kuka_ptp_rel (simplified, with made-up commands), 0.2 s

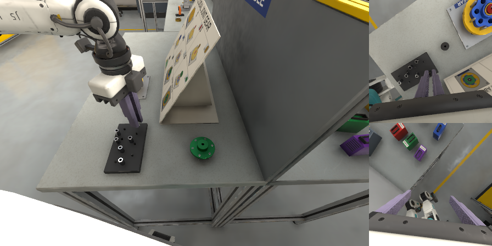R joints 154 69 -115 113 -55 114 -93, 310 -340 229, 0 0 -100, -64 -77 0, 128. L joints 120 54 -114 117 -74 83 -36, 396 235 49, 0 0 -100, 100 -9 0, 11. Torso joints 241. Base. Head 15 49. Camera 145 21 387, 63 17 -76, 27 -96 0

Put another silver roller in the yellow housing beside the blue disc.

R: PTP_REL {A1 -0.06, A2 -0.08, A3 -0.02, A4 -0.05, A5 -0.01, A6 -0.05, A7 -0.02}
L: PTP_REL {A1 2.31, A2 -1.07, A3 1.70, A4 -5.16, A5 3.34, A6 3.88, A7 -3.70}
L: GRIP(0.0)
